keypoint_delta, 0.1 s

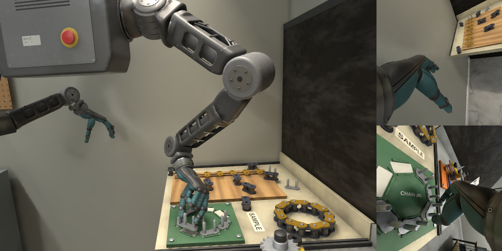R -15 397 689, -31 85 -41, 79 -1 -61, 23, tips 15 21 124, 15 72 126, 6 45 63, -10 43 56. L -410 247 1131, 1 100 -1, -80 0 -61, 96, tips 15 12 123, 21 -106 124, 4 -106 125, -13 -107 122. Base. Camera 456, -1 18 98, 100 5 0

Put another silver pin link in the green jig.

R501503500512501491488501510t501511498i501489498m500500500r500500500 L500500500t500500500i500500500m500500500r500500500 B500500500
